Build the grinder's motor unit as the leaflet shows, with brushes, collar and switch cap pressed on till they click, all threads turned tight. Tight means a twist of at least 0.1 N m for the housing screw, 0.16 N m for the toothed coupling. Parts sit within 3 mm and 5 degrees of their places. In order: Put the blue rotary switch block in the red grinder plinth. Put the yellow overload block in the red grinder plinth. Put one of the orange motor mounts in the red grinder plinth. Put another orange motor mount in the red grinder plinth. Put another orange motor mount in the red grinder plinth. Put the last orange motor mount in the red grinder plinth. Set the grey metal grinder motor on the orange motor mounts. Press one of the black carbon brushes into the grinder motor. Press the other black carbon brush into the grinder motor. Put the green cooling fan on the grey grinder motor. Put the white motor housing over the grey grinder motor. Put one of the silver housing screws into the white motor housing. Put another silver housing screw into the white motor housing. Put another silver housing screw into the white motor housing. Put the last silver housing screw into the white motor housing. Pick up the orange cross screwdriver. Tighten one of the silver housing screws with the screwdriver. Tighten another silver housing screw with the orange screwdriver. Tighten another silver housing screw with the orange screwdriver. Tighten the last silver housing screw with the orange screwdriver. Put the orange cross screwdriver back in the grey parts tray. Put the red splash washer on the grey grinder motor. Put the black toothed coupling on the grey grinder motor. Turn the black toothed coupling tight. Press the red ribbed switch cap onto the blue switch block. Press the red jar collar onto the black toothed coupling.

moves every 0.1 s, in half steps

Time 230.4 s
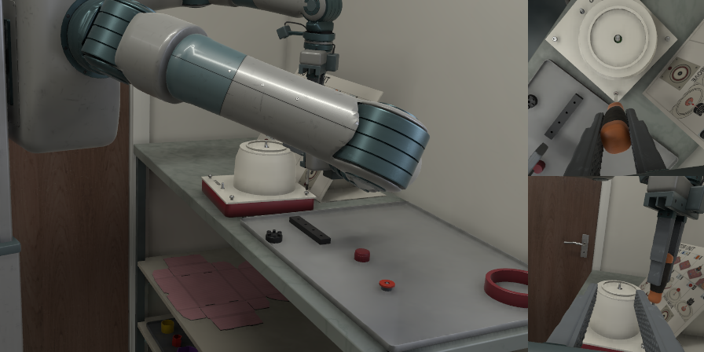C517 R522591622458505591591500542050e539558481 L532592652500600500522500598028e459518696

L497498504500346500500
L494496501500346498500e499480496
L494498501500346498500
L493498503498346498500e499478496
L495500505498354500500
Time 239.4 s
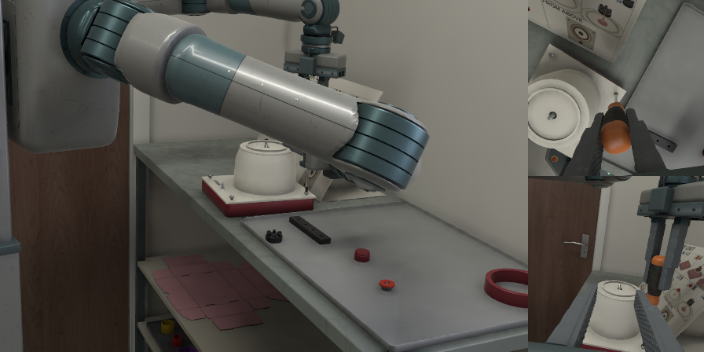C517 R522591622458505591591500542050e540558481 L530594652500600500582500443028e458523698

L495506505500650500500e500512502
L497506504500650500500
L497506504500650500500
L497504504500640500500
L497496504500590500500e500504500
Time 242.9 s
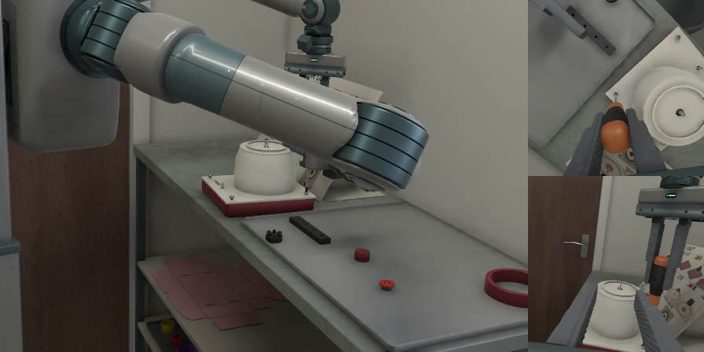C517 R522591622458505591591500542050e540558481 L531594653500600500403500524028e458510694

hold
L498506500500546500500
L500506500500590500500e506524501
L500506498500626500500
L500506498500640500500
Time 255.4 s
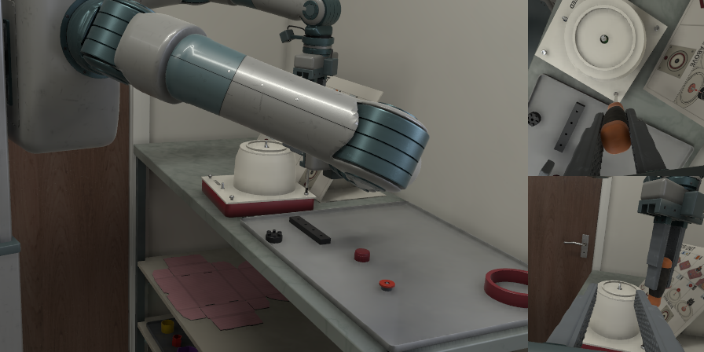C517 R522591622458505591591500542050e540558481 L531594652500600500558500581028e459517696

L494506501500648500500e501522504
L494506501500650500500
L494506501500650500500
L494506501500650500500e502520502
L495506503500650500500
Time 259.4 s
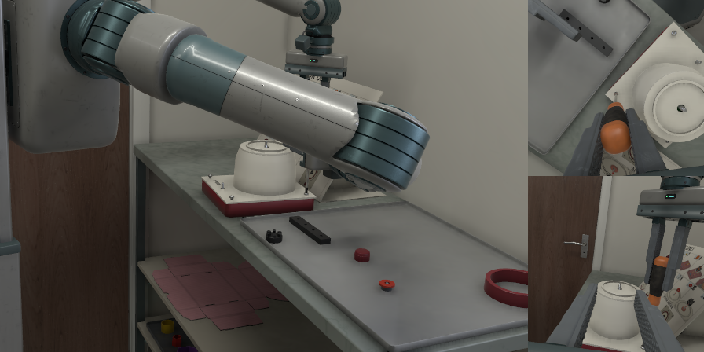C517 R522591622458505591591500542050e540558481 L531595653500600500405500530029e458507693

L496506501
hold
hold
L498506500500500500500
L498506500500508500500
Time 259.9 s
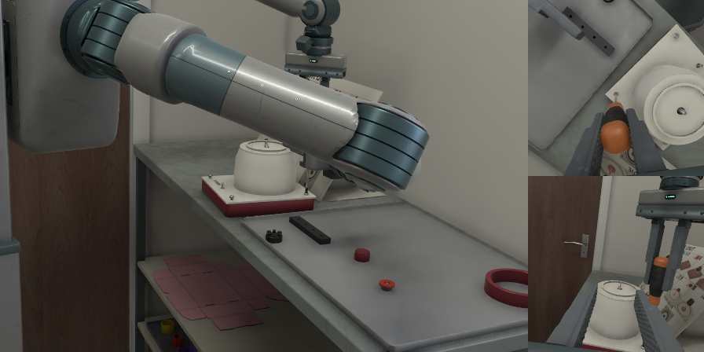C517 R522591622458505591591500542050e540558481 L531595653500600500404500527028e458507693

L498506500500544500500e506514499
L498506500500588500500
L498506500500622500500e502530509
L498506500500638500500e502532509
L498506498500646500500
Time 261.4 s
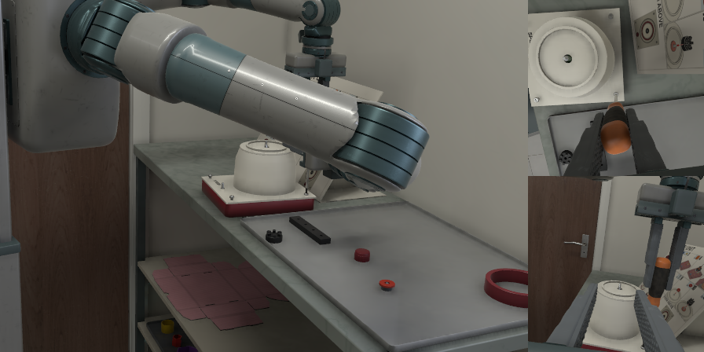C517 R522591622458505591591500542050e540558481 L531595652500600500594500534028e459519697

L496506501500648500500
L495506503500650500500e499520504
L495506503500646500500
L498498500500474500500
hold
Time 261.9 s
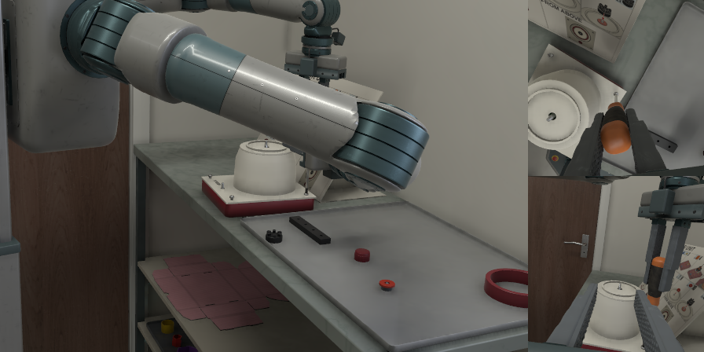C517 R522591622458505591591500542050e540558481 L531595652500600500587500450028e459521697

hold
L498498500
hold
hold
L496496499500500498500
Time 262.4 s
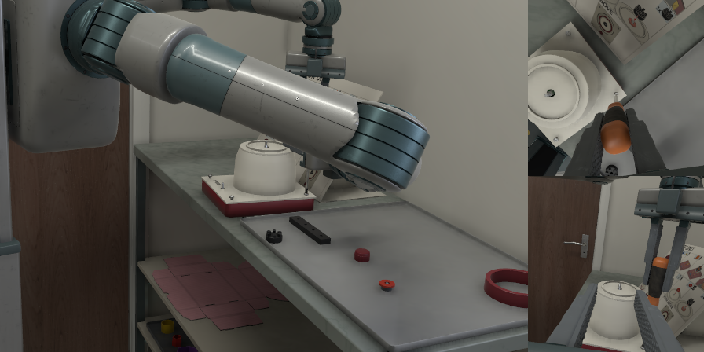C517 R522591622458505591591500542050e539558481 L531595652500600500599500486028e459521697

L494494499500508498500
L498488500500510500500
L498480502
hold
hold
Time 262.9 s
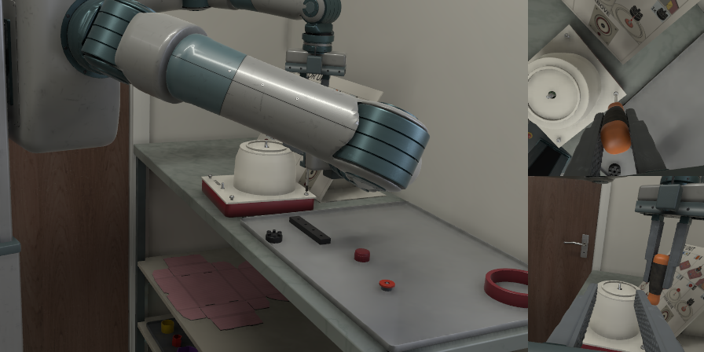C517 R522591622458505591591500542050e539558481 L531593652500600500598500482028e459520697

hold
L498496500
hold
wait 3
L496484513500496498500
L499474530500490498500
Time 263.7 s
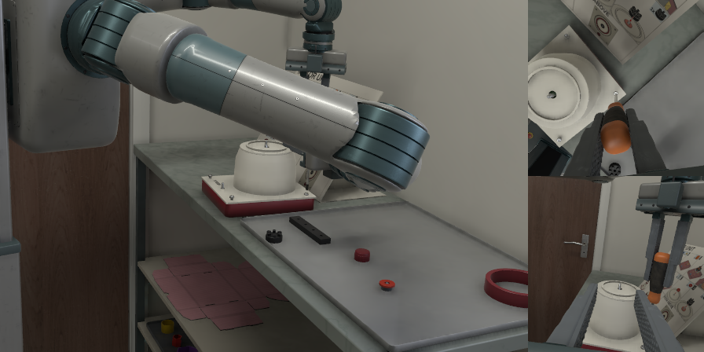C517 R522591622458505591591500542050e539558481 L531592652500600500598500482028e459519697

L499470559500482498500
L501478584500474500500e475490524
L493488604500466500500e465492534
L481494616500462500500
L466496618500458500500
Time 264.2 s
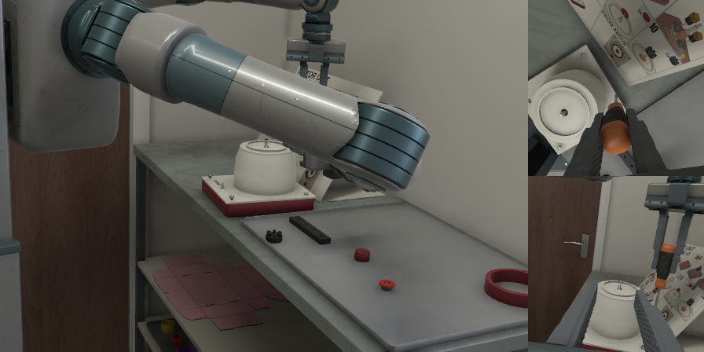C517 R522591622458505591591500542050e540558481 L531589668500600500600500499028e453517703

L450496615500458500500
L438498607500460500500
L430502593500462500500e426498558
L436512572500470500500
L448518549500470500500
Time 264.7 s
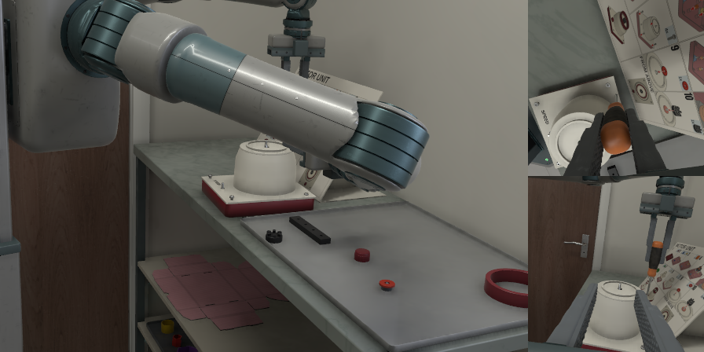C517 R522591622458505591591500542050e539558481 L520589688500600500597500526028e439517715

L466516528500442500500
L479510514500404500500
L489502504500374500500e498492500
L494500501500360500500e501486496
L498498498500354500500
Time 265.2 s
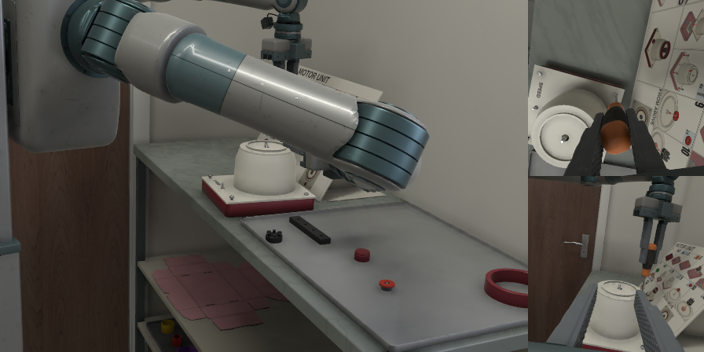C517 R522591622458505591591500542050e539558481 L516591691501600500564500577028e435517717

L496498501498352500500
L498496502498352500500e503486494
L498496502498352500500
L498498500500352500500
L496498497500352500500e506480491
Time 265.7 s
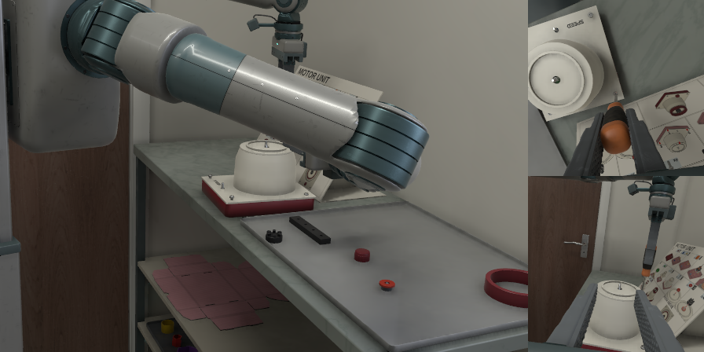C517 R522591622458505591591500542050e539558481 L517591691500600500469500595028e435514717

L496498497500352500500
L496496501498350500500
L498498502498350500500e503482492
L497498504498350500500
L498498500500352500500
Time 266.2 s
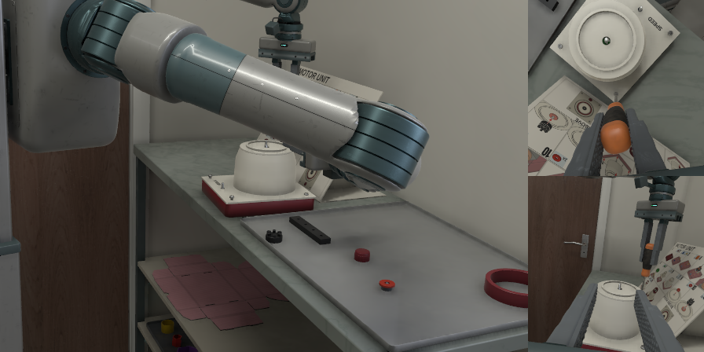C517 R522591622458505591591500542050e539558481 L516591691500600500403500524028e435510715

L498498500500352500500e504476489
L496498499500352500500
L494496499500358498500
L496496501500396500500
L498498500500440500500
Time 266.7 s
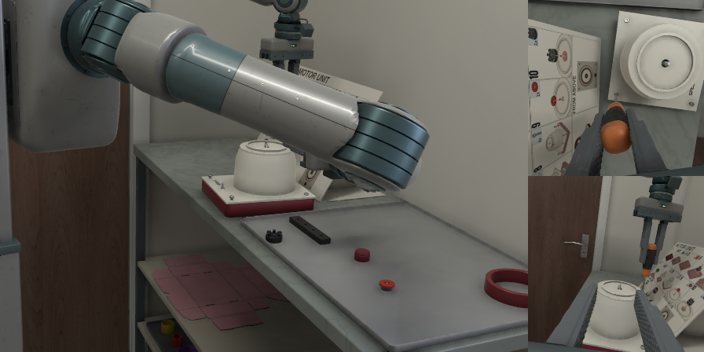C517 R522591622458505591591500542050e539558481 L516591691500600500424500435028e436505714

L498498502500474500500
hold
hold
hold
L494502501
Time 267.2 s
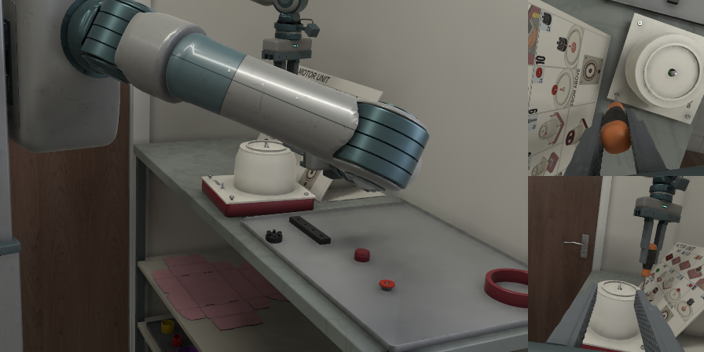C517 R522591622458505591591500542050e539558481 L516591691500600500432500427028e436505713

L492506501
L492514501
L494518501500508500500
L496516501500544500500e504516503
L498510502500586500500e503522505
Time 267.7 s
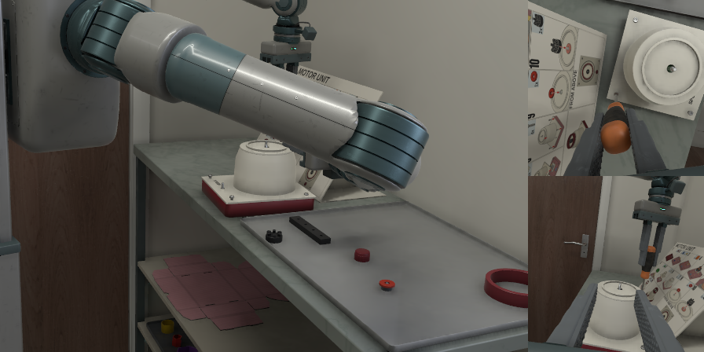C517 R522591622458505591591500542050e539558481 L516593691500600500424501435028e436506714

L498510502500620500500e503526507
L498510502500638500500e502532509
L498510500500644500500e502534509
L498508500500646500500e503530507
L498508500500648500500e505530505
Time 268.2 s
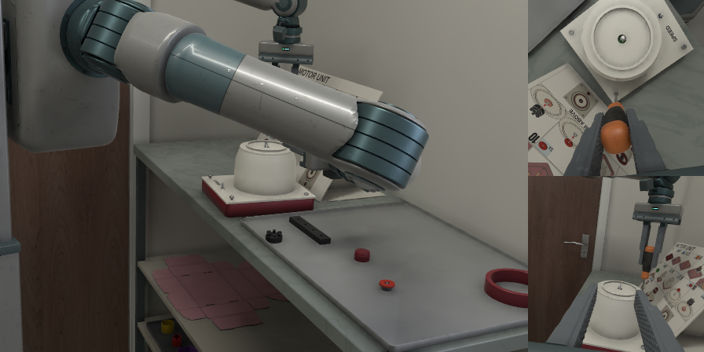C517 R522591622458505591591500542050e540558481 L516594691501600500402501521028e435510715

L498508500500648500500e505530505
L498508500500648500500e508528503
L498508500500646500500e508530503
L498508498500646500500e506528503
L496508497500648500500e506526503
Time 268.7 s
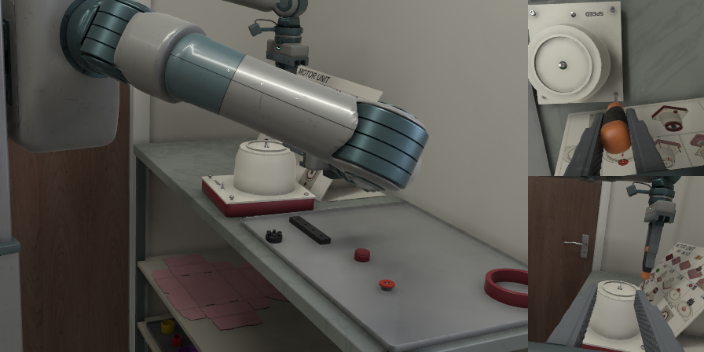C517 R522591622458505591591500542050e540558481 L517594691501600500464500593028e435514716

L496508497500648500500e504524503
L496508497500648500500e504524503
L496508499500648500500e504524503
L494508499500648500500e504522503
L494508499500648500500
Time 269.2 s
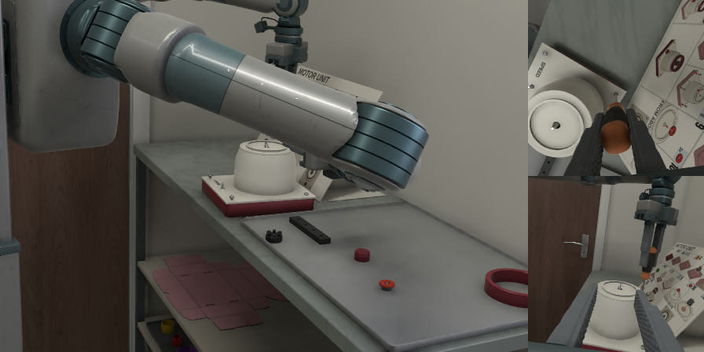C517 R522591622458505591591500542050e539558481 L517594691500600500559500581028e435517717

L494506499500646500500
L494506499500646500500
L494506501500646500500e499522504
L494506501500648500500
L492506501500648498500e502514502
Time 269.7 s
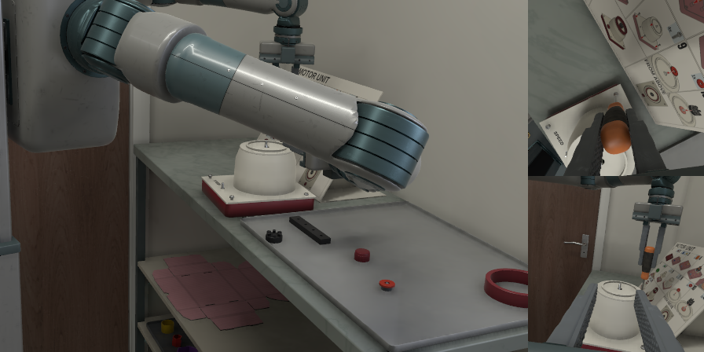C517 R522591622458505591591500542050e539558481 L516594691500600500600500495028e435520718

L491506502500648498500e502514502
L493506503500648500500e500514502
L495506503500648500500
L496506501502648500500
L496506501502648500500e502516500
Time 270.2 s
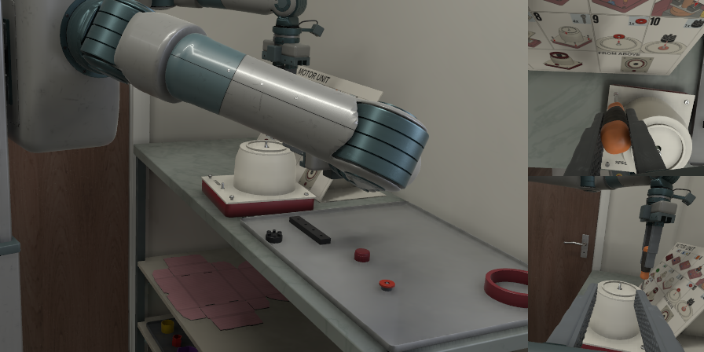C517 R522591622458505591591500542050e539558481 L516594691500600500550500414028e435522719

L497504504500638500500
L496498501500588500500
L496490501500526500500
L496488499500456500500e500490498
L496488497500402500500e505484495
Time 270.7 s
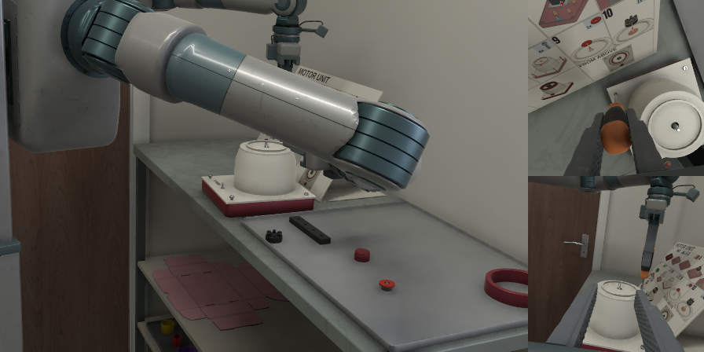C517 R522591622458505591591500542050e539558481 L516593691500600500521500402028e434523719

L496490497500370500500e505486495
L497496495500356500500e505488495
L499496496500350500500
L500498498500348500500
L500498498500346500500e507490493
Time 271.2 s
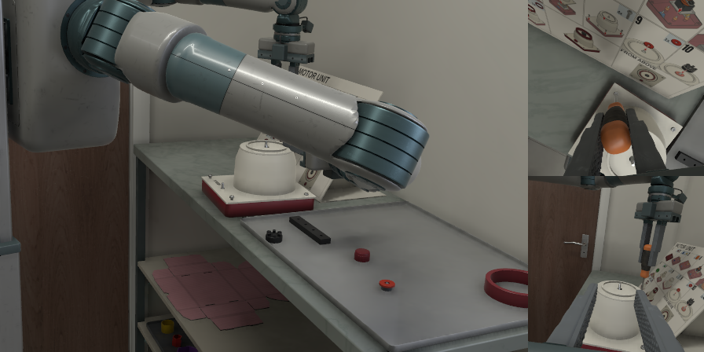C517 R522591622458505591591500542050e539558481 L516592691500600500593500463028e435520718

L498498498500346498500
L498498498500346498500e503484494
L498498502498346500500
L499498504498346500500
L499496504498346500500e507486493
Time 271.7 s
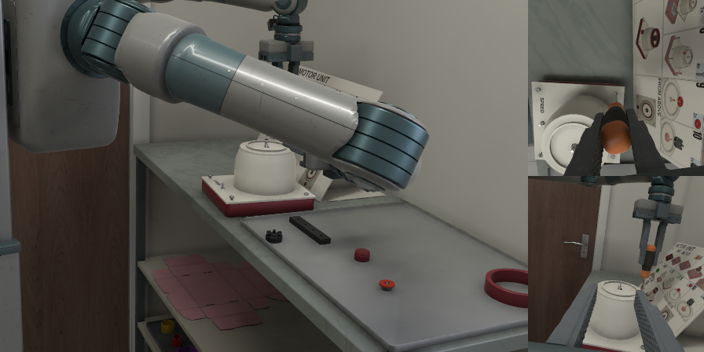C517 R522591622458505591591500542050e539558481 L516592691501600500579500562028e435518718

L500498502500346500500
L498498502500346500500e508482491
L497498504498346500500
L497496504498346500500e505482493
L497496506498348500500
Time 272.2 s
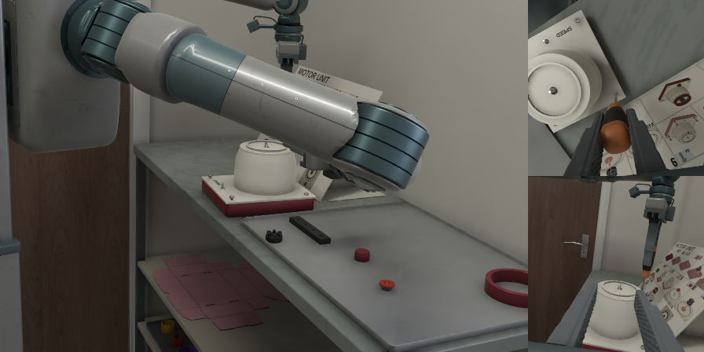C517 R522591622458505591591500542050e539558481 L517592691500600500486500599028e435514717

L498498502500348500500
L498498502500348500500e506482491
L496498501500346500500
L496498501500346500500e504478491
L493500503498352500500
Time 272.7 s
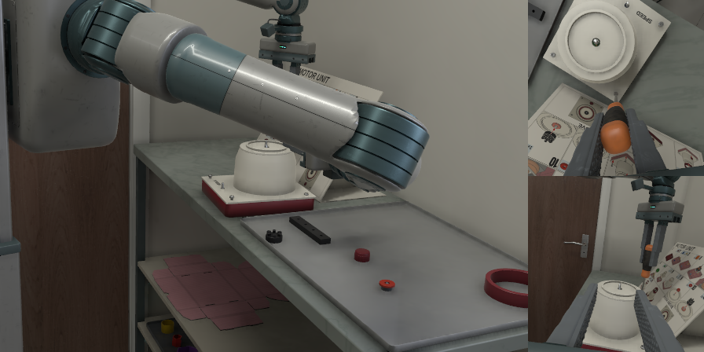C517 R522591622458505591591500542050e539558481 L516593691500600500408500539028e435510715

L495506503498388500500
L496516501500428500500
L498516500500464500500
hold
hold
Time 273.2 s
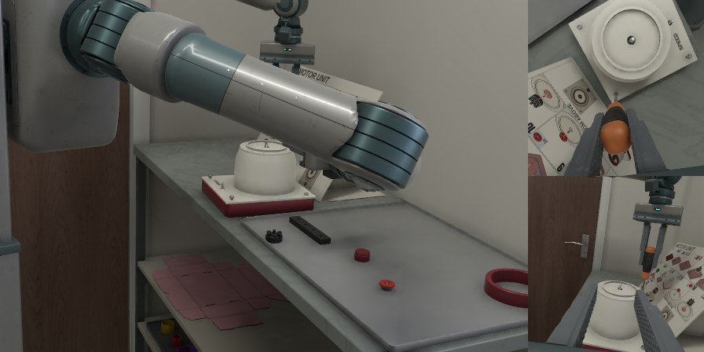C517 R522591622458505591591500542050e539558481 L516594692500600500400500498028e436509715

hold
L496508501
hold
L493508503498508498500
L494508499500546498500e502510502
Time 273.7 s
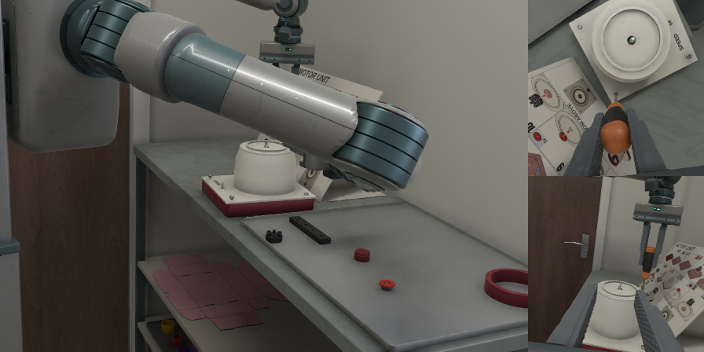C517 R522591622458505591591500542050e539558481 L516594692500600500400500499028e436509715

L498508500500588500500e502516502
L500508500500622500500e506524503
L498508500500638500500e505528505
L498508498500646500500e505530505
L498508498500648500500e503528505
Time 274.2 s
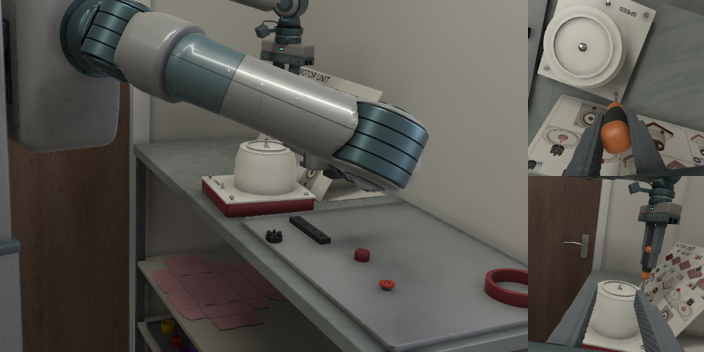C517 R522591622458505591591500542050e539558481 L517594691500600500431500572028e436512716

L498508498500650500500e501526504
L496508497500650500500e503528505
L496508497500650500500e499526506
L494508497500648500500e501522504
L494508497500648500500
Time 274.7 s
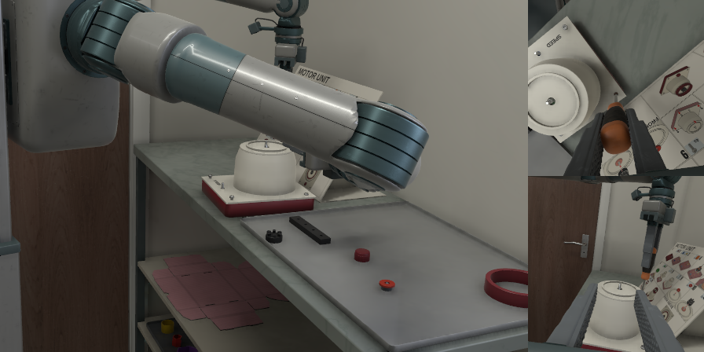C517 R522591622458505591591500542050e539558481 L517594691500600501523499597028e436515716

L494508497500648500500
L492508499500650500500e499526506
L492508499500650500500e501524504
L492506501500650500500e497520506
L492506501500650500500e499518504
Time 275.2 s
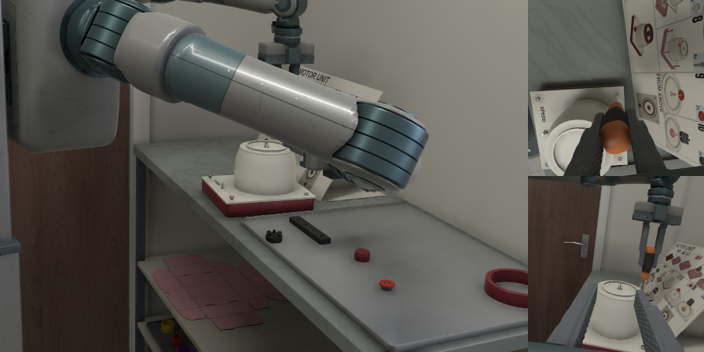C517 R522591622458505591591500542050e540558481 L516594690501600501594499534028e435518717

L492506501500650500500e499518504
L491506502500648500500e504520503
L493506503500648500500e504524503
L495506503500648502500
L493506505500650500500e506522501
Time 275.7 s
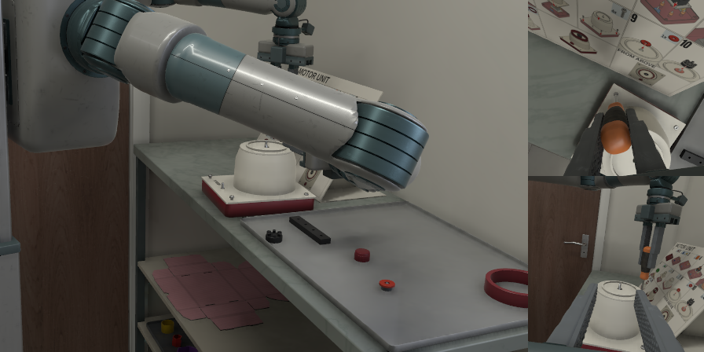C517 R522591622458505591591500542050e539558481 L516594691501600500580500440028e435521718

L495506505500650500500
L495506503500650500500e502514500
L496504501502640500500
L496498499502590500500
L496490501500528500500
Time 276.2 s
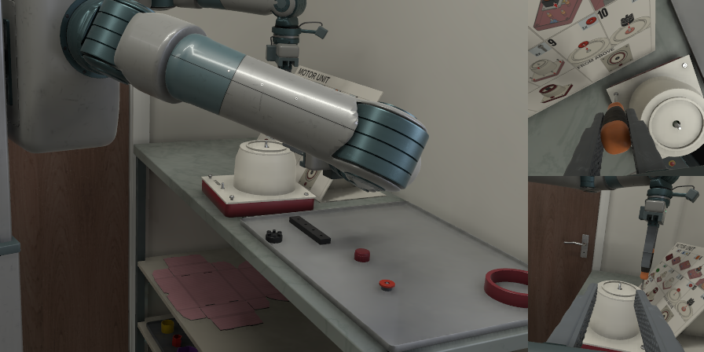C517 R522591622458505591591500542050e539558481 L516594691501600500508500400028e434523719

L496488499500456500500
L496488501498404500500e500488498
L496492497500370500500e505486495
L499494496500356500500e507486493
L501496496500350500500
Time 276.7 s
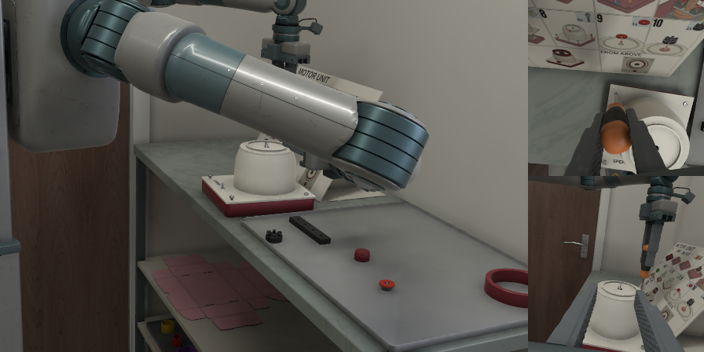C517 R522591622458505591591500542050e539558481 L516593691500600500569500428028e434521718

L500498498500348500500e503486494
L500498500498346500500
L498498502498346500500
L498498498500346500500e503488494
L498498500500346500500
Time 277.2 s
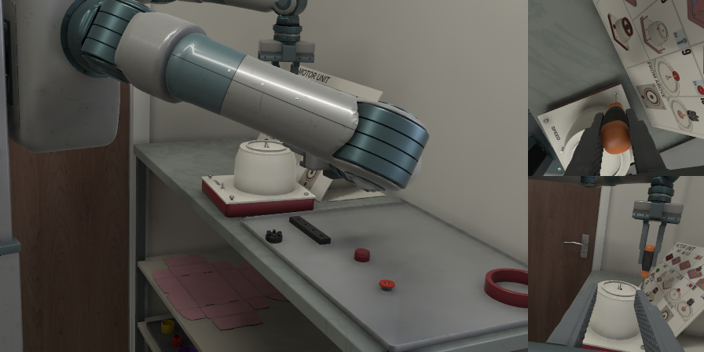C517 R522591622458505591591500542050e539558481 L516593691500600500597500524028e435519718

L500496500500348500500e508482491
L500498500500348500500
L500498502500346500500
L499498504498346500500e505484493
L499498506498346500500
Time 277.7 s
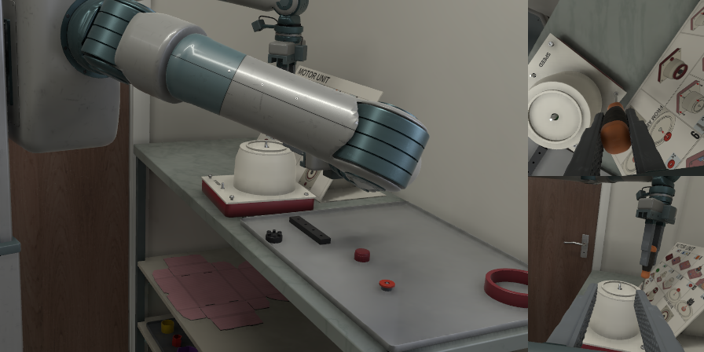C517 R522591622458505591591500542050e539558481 L517593691500600500529500596028e435515717

L497496506498346500500
L496498501500346500500e505484493
L498498502500346500500
L498496502500348500500e506480491
L496498501500348500500
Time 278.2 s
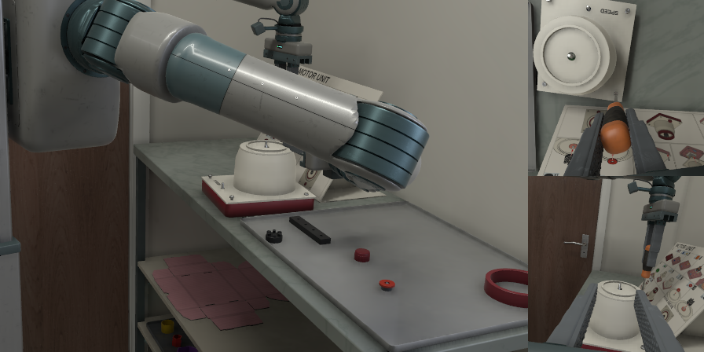C517 R522591622458505591591500542050e539558481 L517593691500600500432500573028e436511716

L495498503498346500500e501478492
L493500505498352500500
L494506501500388498500
L496514499500428500500
L496514499500464500500
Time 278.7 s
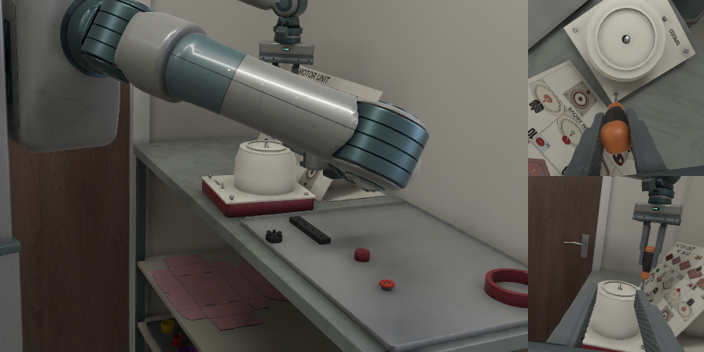C517 R522591622458505591591500542050e539558481 L516594692500600500400500503028e436508715

hold
L496508501
hold
hold
hold
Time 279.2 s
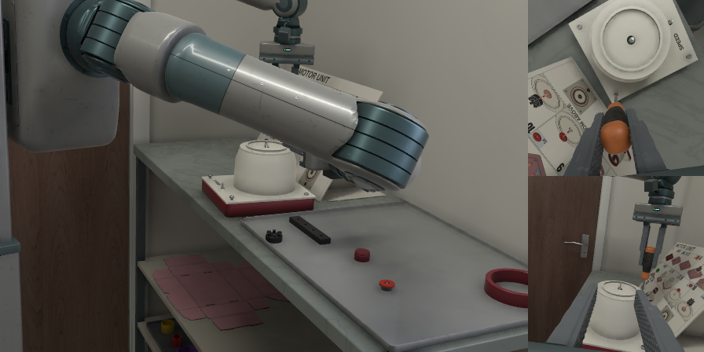C517 R522591622458505591591500542050e539558481 L516594692500600500400500498028e436508715

L498508500500546500500e504512501
L498508500500590500500e504518503
L500508500500626500500e503526505
L498508498500640500500e501528506
L498506498500646500500e501528506
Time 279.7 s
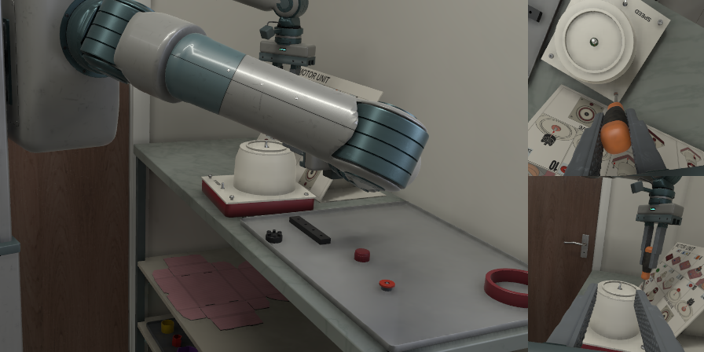C517 R522591622458505591591500542050e539558481 L517594691500600500419500558028e436510715

L498506498500648500500
L496506497500648500500
L496506497500648500500e501528506
L496506497500650500500
L494506497500650500500e501522504
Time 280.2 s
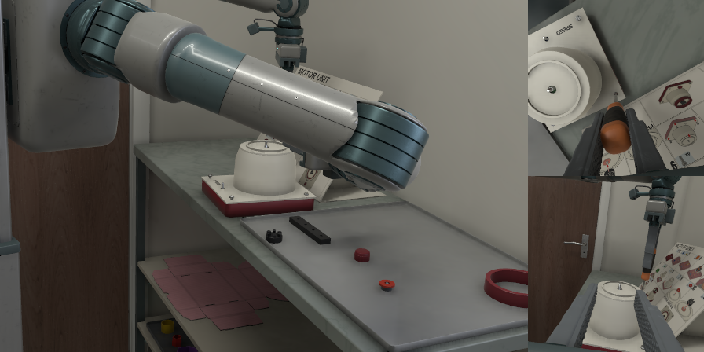C517 R522591622458505591591500542050e539558481 L517594691500600501504499600028e436514716

L494506497500650500500
L494506497500648500500
L492506499500648500500e501522504
L492506499500648500500e499518504
L492506501500650500500e497520506
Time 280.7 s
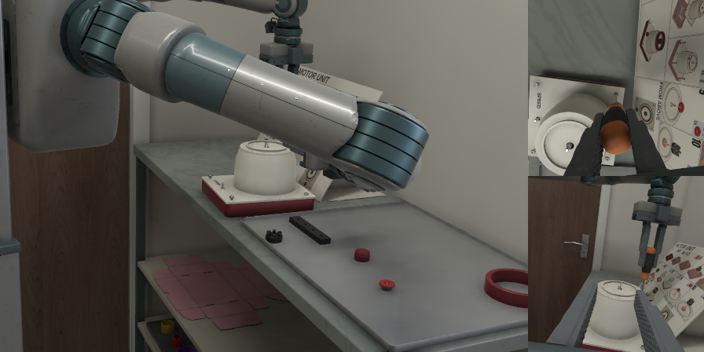C517 R522591622458505591591500542050e539558481 L516594690501600501586499551028e435517717

L492506501500650500500e501524504
L496506501500650502500e502522502
L495506503500650502500
L495506503500650502500
L493506503500648500500e502518502
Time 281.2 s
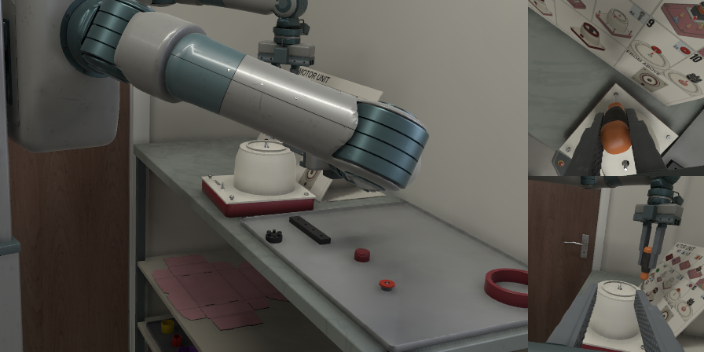C517 R522591622458505591591500542050e539558481 L516594691500600500589500455028e435520718

L493506503500648500500
L493506503500648500500
L495506503500650500500e500516502
L495504503500640500500
L495496503500592500500
